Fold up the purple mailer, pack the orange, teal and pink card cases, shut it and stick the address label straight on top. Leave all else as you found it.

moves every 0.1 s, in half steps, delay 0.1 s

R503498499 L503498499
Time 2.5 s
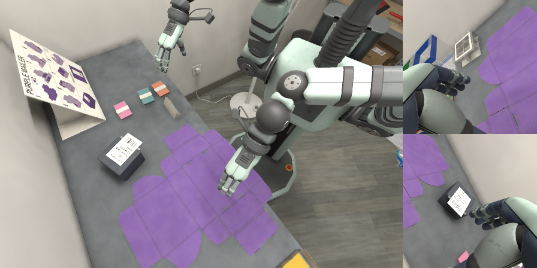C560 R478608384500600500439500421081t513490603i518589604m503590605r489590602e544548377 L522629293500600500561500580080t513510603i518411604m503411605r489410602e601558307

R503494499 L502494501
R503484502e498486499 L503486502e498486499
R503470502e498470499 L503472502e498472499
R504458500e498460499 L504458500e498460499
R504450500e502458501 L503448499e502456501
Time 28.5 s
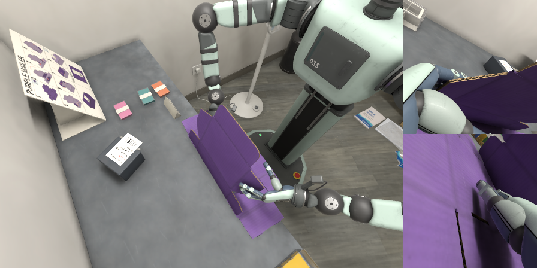C560 R518692351499597474495474404026t547587562i522621581m504631584r485622582e504594420 L543645298441514580577479560080t513511603i518411604m503411606r489407601e641594256

Rm497489510r498494505 L553538533490504513500r501506502
Rr498496503 L546538529493502512500r500506502
Rr498497502 L541538525493502512500
Rm497489510r497498501 L534534521494502510500r499505501
Rr497498500 L528528520495502508500r499504501
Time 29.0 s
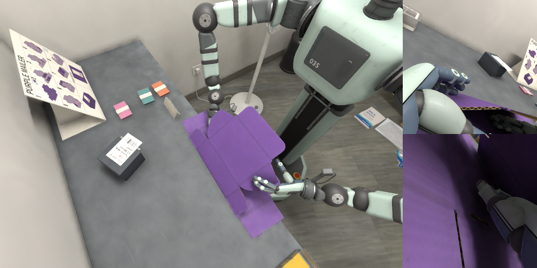C560 R518692351499596474495474404025t547587562i522620581m504630584r485622582e504594420 L556655305442514580580494560080t513511603i518411604m503411605r490410602e643602257

Rm497490510r497499499 L519520514
Rr497500498 L509512508
Rm496490510r497500497
Rm496489511r498500497 L501502503501502498500r498507502
Ri500494507r498501497 Lr497508502
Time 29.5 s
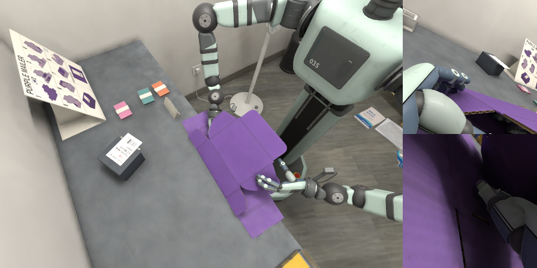C560 R518692351499597474495474404026t547587562i522621580m504631583r484623580e504594420 L559658307441514580580498559080t513511603i518411604m503411605r491408601e643606258

Rr499499499
Rr500501499 L488492497503500495500t500497501i500503501m500504500r498507501
Rm496488513r502500501 L469474485505500492500t500493501i500507501m500507500r499509501
Rr502501500 L449456473507498488500t500490501i500508501m500505500r499511501
Rm496487514r502500502 L434446466510498487500t500493500i500504500m500505500r499501500e499460490
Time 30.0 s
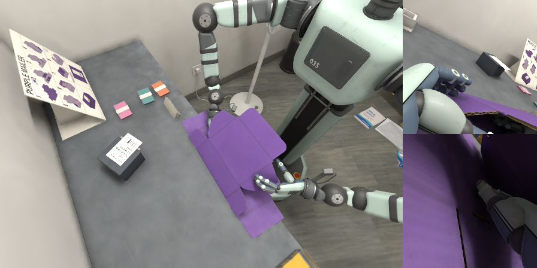C560 R518692352500597475494475403027t547587562i522622580m504632582r484624578e504594420 L554653304442514580580493559075t513504605i518418606m504416605r490416602e643601257

Ri500492509m497485515r501498503 L427452459511498486500t500496500i500503500m500505500e491466492
Ri500491509m496484516r501497504 L428468457508498486500t500489501i500505500m500505500r500501500
Rr501498502 L426482452507498485500t501474500i499515501m500509500
Rm496484516r501499502 L423494445505498484500t500501500i500501500m500501500r500506500
Rm496484515r501499502 L427500440504498486500r500505500
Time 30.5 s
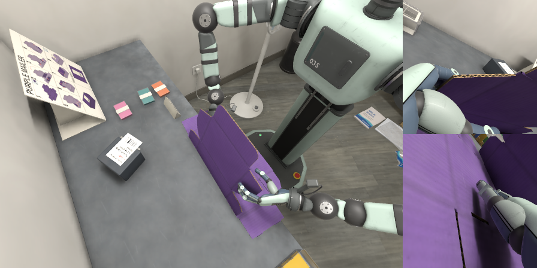C560 R518692351500597474495474404026t547587562i523621581m504631584r485623580e504593420 L536645293442514580578480560049t513487605i517428606m504424605r490418602e638595256

L438502440503498488500t499514499r500503500
Rr500498503 L462504436501498491500r500501500
R503520511515502498500i499492508m496484514 L492508429498496496500
R504506512r500497503 L518510422492496502500t500501500
R504486512m496484514r500496504 L535512413488496504500
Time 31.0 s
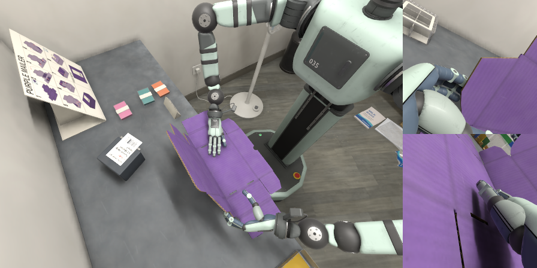C560 R518691351500597474494474404025t547587562i523620582m504629585r485623581e504593420 L527647275442518579575474561065t513499604i518422606m504422605r490421602e629592255

R504472512515500498500i500494506r500499501 L541512431483494508500
R504464512513498499500i500495504m498488510r500501498 L539510475478494512500
R498468511512492500500i501504496m500488508r500502498 L553508517468496520500
R489478507513480501500i500507494m501502498 L582512546459500528500
R478484505517466503500i500507493m503511491r500501499 L607518559453502534500e566524511
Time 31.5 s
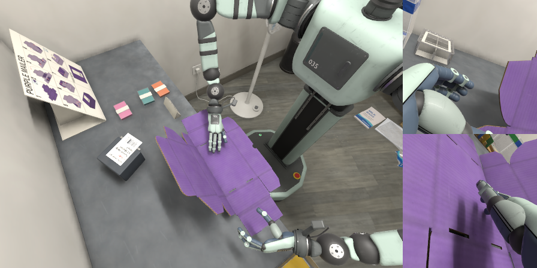C560 R517684353501598483499483402014t547587562i522614587m501612599r485621582e503583421 L539651266436527572574497567066t513500605i518422606m504421605r490421602e638593255

R466484502523452505500i500504496m503516487 L618518564448504538500
R457482497525444506500 L617516561445506536500
R456482491525442506500i500499500 L605514554444508529500
R461486490521448504500m500502498 L584516557444508522500
R473490490515462502500 L560522570442508518500
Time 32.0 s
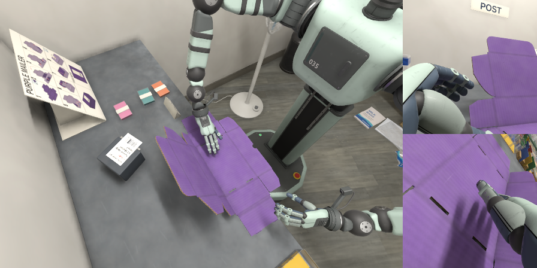C560 R507680353499600503544503410023t546587562i522618585m504628586r485622582e505571408 L568656281429540558570549551066t513500605i518422606m504421605r490421602e653598259

R484502495508476503500i501503496 L539530588438510513500
R493520500503486502500 L522536608434510508500
R498536503500494500500 L508540620434508508500e462548505
R499546502498498499500 L498540621436508508500
R500540500500498500500i500503496m500500499 L496536608445508506500
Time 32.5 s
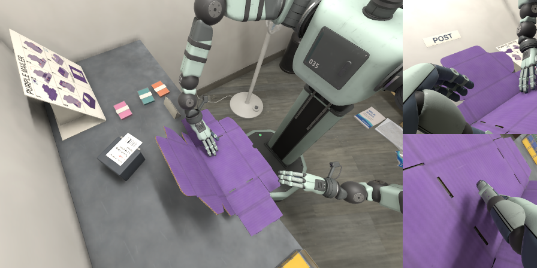C560 R503684352497600508558508419024t546587562i523618585m504630584r485622582e507573399 L575665307428561534567574509066t513500605i518422606m504421605r490421602e650606260

R502534504m500497504 L495528587456506503500e467558519
R504530505r500498502 L496518556470504503500e489540517
Ri499497503m499493508 L500508523
R506522501i499497503m499495507
Ri499497503m499494508r500497504 L499500497500500500500
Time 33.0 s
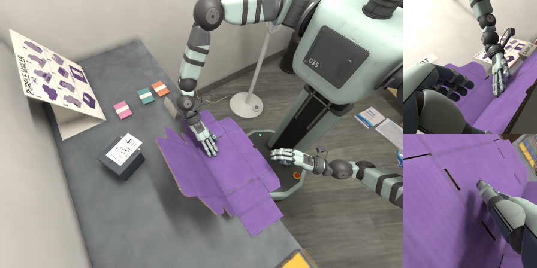C560 R503687351500600503560502420028t546587562i523622579m504634579r485624578e506579400 L574671323427566519564575485066t513500605i518422606m504421605r490421602e642619264

Ri499496503m499491511
Ri499496503m499493509r500497504
Ri499496503m499492510r500495506
Ri499496503m499491510r500495506
Ri499497501m499491511r500494507 L500500496
Ri499498500m499488513r500494507 L500502496
Rm499487514
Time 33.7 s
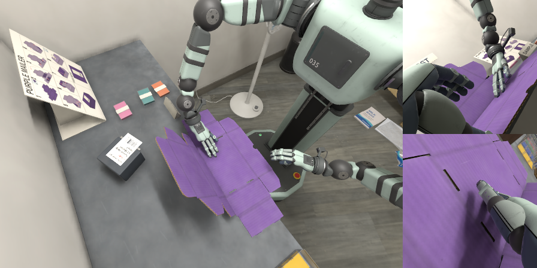C560 R503687351500600502560502420028t546587562i523622580m504633580r485623580e506580400 L574671322427566519564575485066t513500605i518422606m504421605r490421602e643619264

Ri499499499m499486515r500493508
Ri499499500m499485515
Ri499499501m499485516 L499502502
Rm499484516 L488514511500502500500
Ri500499502m499484517r500493507 L476530520499506502500
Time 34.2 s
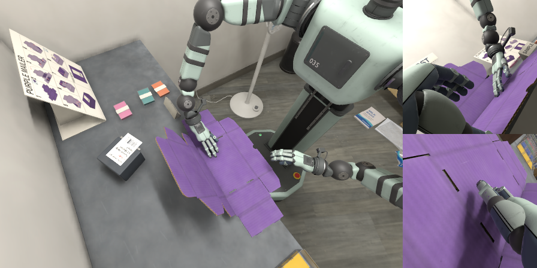C560 R503686351499600501560501420027t546587562i522621578m504632581r485623581e506580400 L574672323428566519564575485066t513500605i518422606m504421605r490421602e641620265

Ri500499502m499483517 L467540527501506503500
Ri500499502r501493508 L463542526502504501500
Ri500499502 L458538521500502500500
Ri500499502m499483517r500493508 L454534514
Ri500498503m499482517r500494506 L459528510
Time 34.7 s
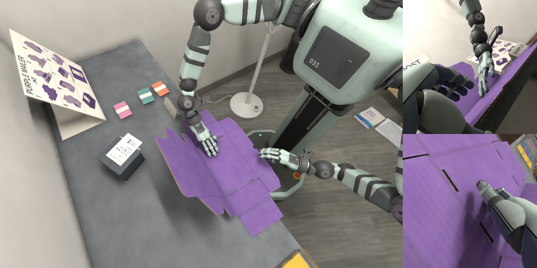C560 R503686351499600501560501420026t546587562i522620580m504632582r485622581e506580400 L565681329427565522563576482066t513500605i518422606m504421605r490421602e633628269

Rm498481517r500493507 L466518505
Ri500497504m498481518 L479498503
Ri500498503m498481518 L490478501
Ri500498503 L497462501
Rm498479518 L498450499
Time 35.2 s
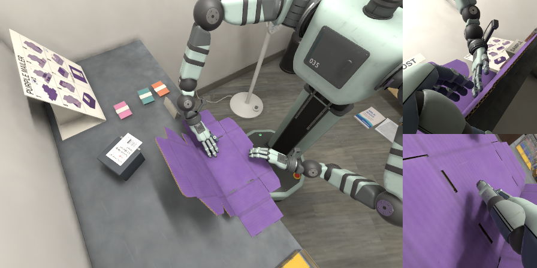C560 R503686350500600501560501420025t546587562i522620582m504631583r485621583e506579401 L557683330427565521563576482066t513500605i518422606m504421605r490421602e627630271

Ri500499501 L497448498
Rm498479519r500494505 L492450497499502497500e508468476
Ri500500501m498478518 L481452493498502492500
Rm498478519 L471454489495500485500t498497500
Ri500500501r500494506 L464462487494500480500t498494501
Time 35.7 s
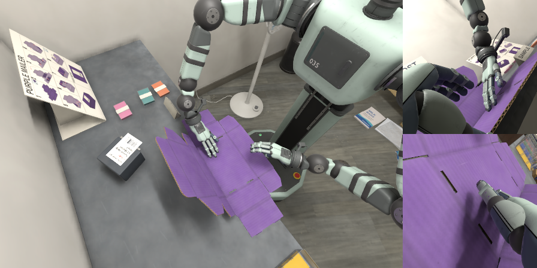C560 R503686350500600501560501420026t546587562i522620582m504630584r485620583e506580401 L555669330431569521566573481070t514505604i518422606m504421605r490421602e628619264

Ri500498502m498477519r500494506 L457468485493500477500t497493501
Ri500497503 L448476482493502474500t497492501
Ri501500500 L440486479490502470500t497491501
Rm499477519r501495505 L438496478490500468500t497491501
Ri501501498m499477519 L441502477490500468500t496491501
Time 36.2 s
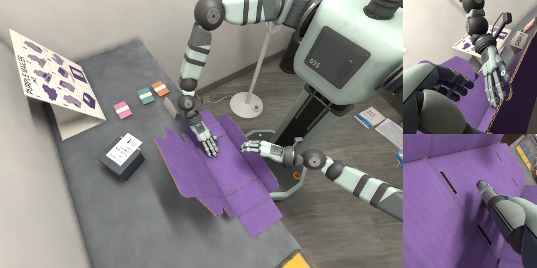C560 R504686350500600501560501420024t546587562i522619583m503629585r485619584e506580401 L545663326447583517580556476069t514503604i518422606m504421605r490421602e621606259

Rr501496504 L444512477490500470500t496491501e444438503
Ri501500498m499476519r501496504 L448522477490500470500t496490501
Rr501497504 L458524481491500473500
Ri501501498 L467522484492500479500t496492500
Ri500501497m499475520r501498503 L486508492497500493500
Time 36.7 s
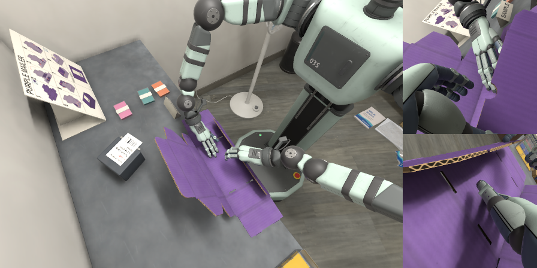C560 R503686350500600500560501420025t546587562i523620583m504630584r485620583e506579400 L534667321471595509591530473065t513500605i518422606m504421605r490421602e606590260

Ri500501497 L507494500502500508500
Ri500501497r500498502 L529484511507500523500t496495500
Ri500501497m499474520 L544478516510500532500
Ri500501496 L554488519511498535500t499498500
Rr500498502 L559500523511498535500t500499500
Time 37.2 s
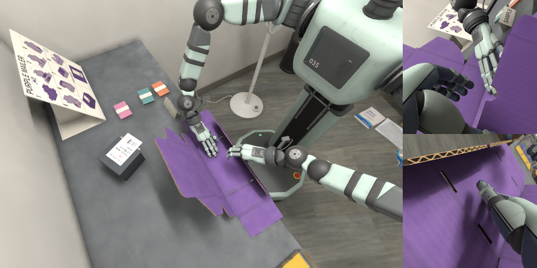C560 R503686350500600500560500420025t546587562i523620582m504630584r485621583e506579401 L537664323462592512588540473061t510495605i518422606m504421605r490421602e612594259

Ri500499498m499473521 L558508520510498532500t501501500
Ri500501500r500498501 L550510517508498529500t501503500
Ri500501500r500499501 L531508510504498519500t502505500
Ri500500501
Ri500499502m499472521r500498502
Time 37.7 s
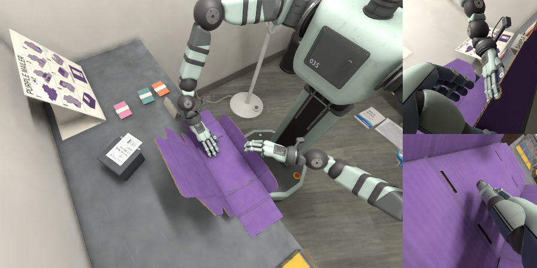C560 R503686350500600501560501420026t546587562i523621580m504630584r485621583e506579401 L550664328439577518574563478063t511498605i518422606m504421605r490421602e624612261

Rr500499501 Lt501502500
Rm499471522
Ri500499500
Ri500501499
Ri500500499m499471522 L499502502
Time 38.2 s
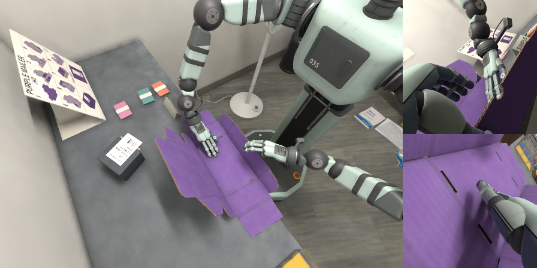C560 R503686350500600501560500420025t546587562i523621581m504630584r485621582e506579401 L550664328439577518574563479066t512500605i518422606m504421605r490421602e624612261

Ri500499500
Ri500499501m499470522
hold
hold
L515496502t500498500i500502500m500504500r500504500
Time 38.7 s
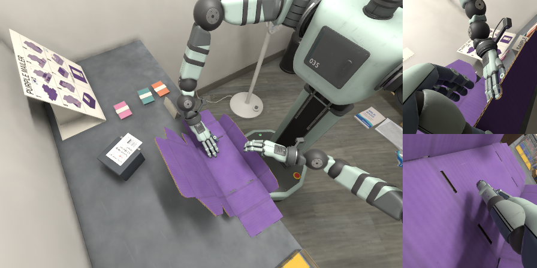C560 R503686350500600501560500420026t546587562i523621581m504630584r485621582e506579401 L550665328439577518574563479066t512500605i518422606m504421605r490421602e624612261

Rr500500501 L531492507t500496500i500504500m500505500r500505500e529502495
L541488509m500505500r500505500
Rr501500500 L546490510t500496500i500504500m500505500r500505500
Rr501498502 L543492503500502500500t500496500i500504500m500505500r500505500
Rr500499500 L536498494501504498500t500496500i500504500m500505500r500505500
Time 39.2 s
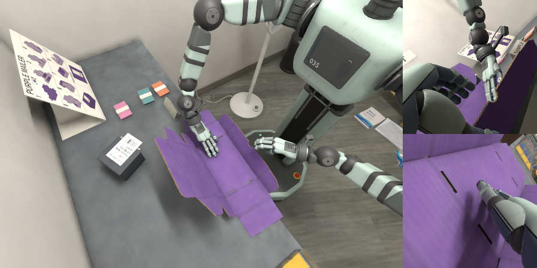C560 R503686350500600501560500420025t546587562i523621581m504630584r485621583e506579401 L559662330439577518574563478056t513496605i518426606m504428605r490427602e630613261

Rr500500499 L535504482499512497500t500496500i500504500m500505500r500505500
L537508471499520497500t500496500i500504500m500505500r500505500
Rr500501498 L539512461499530497500t500496500i500504500m500505500r500505500
Rr500501498 L540516454500538496500t500496500i500504500m500505500r500505500
Rr500501498 L538522451499540494500t500496500i500505500m500505500r500505500
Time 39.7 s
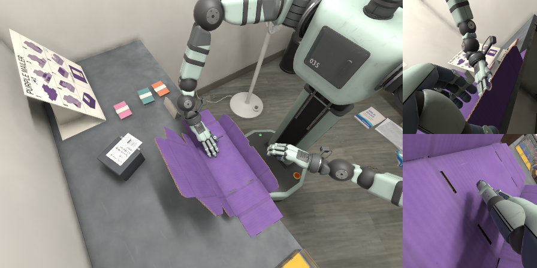C560 R503686350500600500560500420025t546587562i523621581m504630585r485621583e506579401 L570664323445579528570562465044t513490605i518432606m504435605r490435602e642602257

Rr500501497 L534524453497538493500t500496500i500505500m500505500r500505500
Rr500501497 L528522459496534495500t500496500i500506500m500505500r500505500e516476501
Rr500500497 L521522463494528499500t500495500i500506500m500505500r500505500e500488500
Rr500500497 L509526466492522502500t500495500i500506500m500505500r500505500e489498498
Rr500500496 L497530470488518504500t500495500i500506500m500505500r500505500e474502496
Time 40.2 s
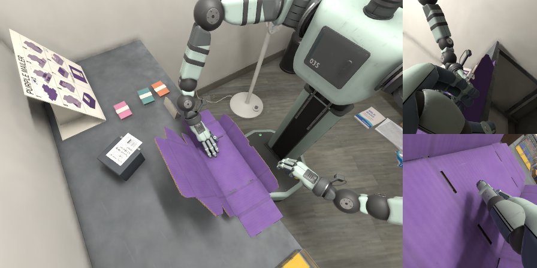C560 R503686350500600500560500420025t546587562i523621581m504630584r485622582e506580401 L578670312458581540558558443030t513485605i518440606m504442605r490442602e648592257

Rr500500498 L491534473486514508500t500495500i500506500m500505500r500505500
Rr500502499 L486534473484512511500t500495500i500507500m500505500r500505500
Rm498470522r500503499 L486530477485508509500t500494500i500507500m500505500r500505500
Rr500500503 L487522483489506507500t500494500i500507500m500505500r500505500
Rr500499503 L492512490492504505500t500494500i500507500m500505500r500505500
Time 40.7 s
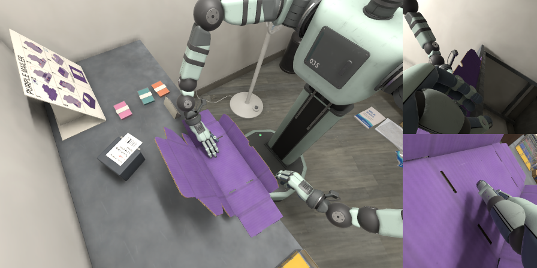C560 R503686350500600501560500420025t546587562i523621581m503630584r485624579e506580401 L575679304456583534546553429013t513476605i518451606m504451605r490450602e640594256

Rr500498503 Lt500494500i500507500m500505500r500505500
Lt500494500i500506499m500505500r500505500
Lt500494500m500505500r500505500
L498500499t500494500
Rm499470522 L487496490t500494500
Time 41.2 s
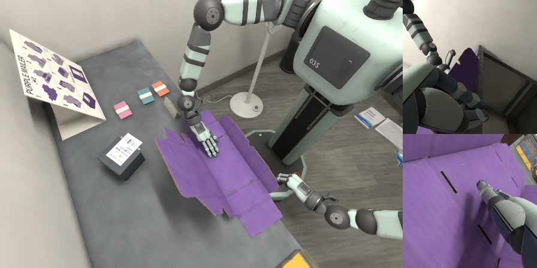C560 R503686350500600501560500420025t546587562i523621581m503630584r485622582e506580401 L575679303456583533545553428000t513469605i517460605m504457606r490457602e639594256

L478494479500498500500t500493498i500501500m500502499
L469492474t500494498
L464488475501500498500t501496499i500501500m500501500
L456486480501504494500t501495498
L452486486502508489500
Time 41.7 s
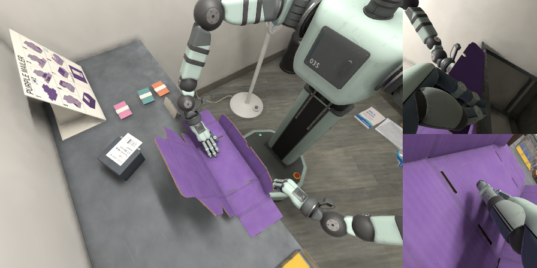C560 R503686350500600501560500420025t546587562i523621581m503630584r485622582e506580401 L568677298456583533546553428000t512467605i518458605m504459605r490458602e637593255

Rm500471522 L449486494502512485500t500496498
L447488498502512482500t501496499m500501499
L446494499503514480500t501495499i499503499
L445496506503512483500
Rm499470522 L452496517500508488500i500502499
